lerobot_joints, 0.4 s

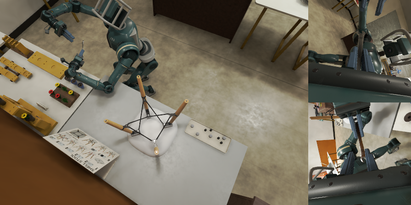R joints 119 20 -87 67 -18 89 8, 399 31 1100, -45 68 -58, 60 -26 -76, 28. L joints 59 25 -12 94 -43 101 16, 369 123 1041, -51 -85 -13, -60 24 76, 12. Torso joints 181. Base. Camera 137 1137 2003, -10 -39 -91, -92 38 -6
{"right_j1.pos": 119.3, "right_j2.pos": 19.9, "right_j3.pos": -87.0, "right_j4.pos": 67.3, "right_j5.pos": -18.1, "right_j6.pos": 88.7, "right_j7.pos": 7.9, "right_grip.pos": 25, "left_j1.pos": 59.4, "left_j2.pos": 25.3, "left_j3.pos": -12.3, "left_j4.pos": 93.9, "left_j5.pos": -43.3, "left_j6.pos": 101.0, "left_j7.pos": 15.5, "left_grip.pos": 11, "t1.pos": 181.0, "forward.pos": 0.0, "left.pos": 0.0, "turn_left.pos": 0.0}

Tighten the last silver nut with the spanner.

{"right_j1.pos": 118.7, "right_j2.pos": 19.7, "right_j3.pos": -86.7, "right_j4.pos": 71.3, "right_j5.pos": -19.2, "right_j6.pos": 85.6, "right_j7.pos": 7.1, "right_grip.pos": 25, "left_j1.pos": 59.5, "left_j2.pos": 25.2, "left_j3.pos": -12.3, "left_j4.pos": 93.8, "left_j5.pos": -43.3, "left_j6.pos": 100.9, "left_j7.pos": 15.5, "left_grip.pos": 0, "t1.pos": 181.1, "forward.pos": 0.0, "left.pos": 0.1, "turn_left.pos": 0.0}
